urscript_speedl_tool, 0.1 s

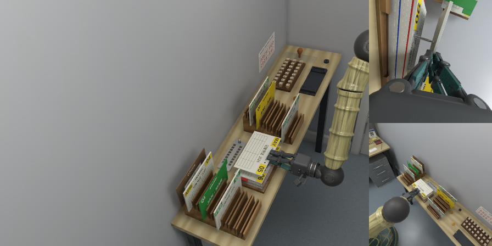R 155 1220 986, -86 2 51, -2 -100 0, 4. Base. Camera 1317, -12 70 71, 99 17 0

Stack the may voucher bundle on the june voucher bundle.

speedl(in_tool([0.003, -0.036, 0.001, 0.06, 0.00, -0.01]), a=5)
rq_move(255)
set_base([0.000, 0.000, 0.00])
